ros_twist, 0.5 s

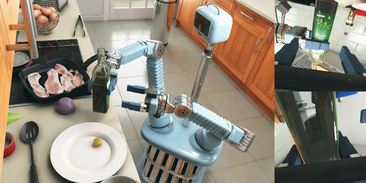R 560 -287 1063, 95 30 0, -30 95 1, 66. L 507 -190 1037, 30 -95 0, 95 30 0, 94. Camera 1199 140 1670, -72 -30 -62, -45 89 10

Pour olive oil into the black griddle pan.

right_twist: {linear: {x: 0.017, y: -0.045, z: 0.045}, angular: {x: 0.00, y: 0.00, z: -0.35}}
right_gripper: {position: 0.056}
left_twist: {linear: {x: 0.000, y: 0.000, z: 0.000}, angular: {x: 0.00, y: 0.00, z: 0.00}}
left_gripper: {position: 0.094}
